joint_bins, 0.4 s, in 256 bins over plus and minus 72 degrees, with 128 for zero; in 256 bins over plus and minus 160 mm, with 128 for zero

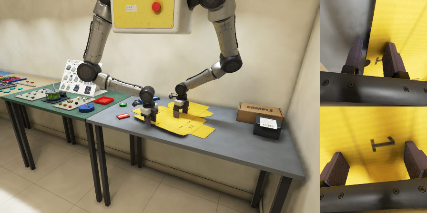R joints 43 16 -111 81 42 -57 13, 309 -50 15, 0 0 -100, 97 -24 0, 94. L joints -15 23 -66 102 -13 -71 147, 92 59 30, 15 -3 -99, 96 -25 15, 36. Torso joints 582. Base. Camera -758 -396 503, 84 39 -37, 43 -90 2

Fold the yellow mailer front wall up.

128 128 128 128 128 128 128 255 128 128 128 128 128 129 128 97 128 128 128 128
